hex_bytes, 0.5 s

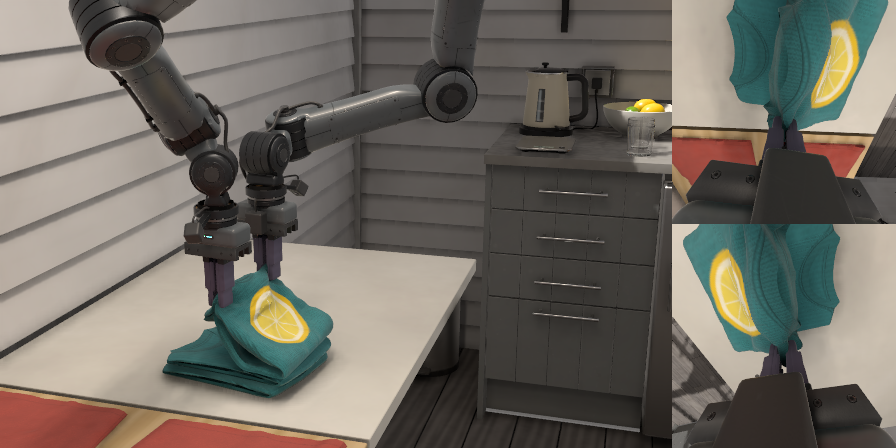R -121 497 1511, 0 100 0, -89 0 45, 11. L -188 496 1374, 1 100 0, 90 0 -44, 8. Base. Camera 647, 0 26 96, 100 1 0

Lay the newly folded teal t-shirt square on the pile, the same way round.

802914981800800800EE77FA6EB98D800800800F3C800800800
